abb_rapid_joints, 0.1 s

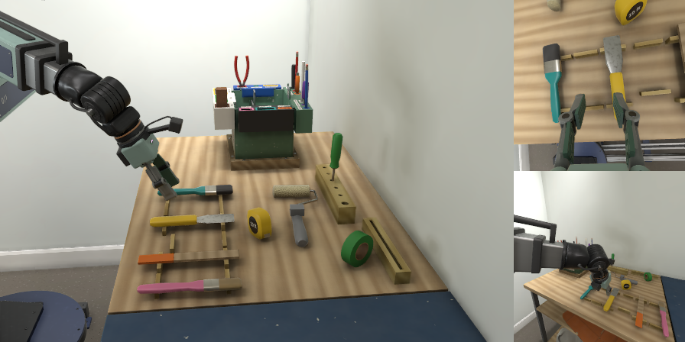R joints 39 77 29 27 25 -60 -43, 549 -300 88, 47 8 -88, -6 -99 -12, 42. Torso joints 691. Base. Camera 644 -1292 560, 8 91 -41, 100 -9 0
MoveAbsJ [39.1,77.3,28.9,27.2,24.6,-59.7,-43.2], vmax, fine, tool0;
g_MoveTo 42.3;
Set_torso [691.2];
Set_base [0.0,0.0,0.0];

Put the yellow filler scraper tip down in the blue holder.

MoveAbsJ [40.9,74.4,34.7,33.0,24.7,-53.9,-52.0], vmax, fine, tool0;
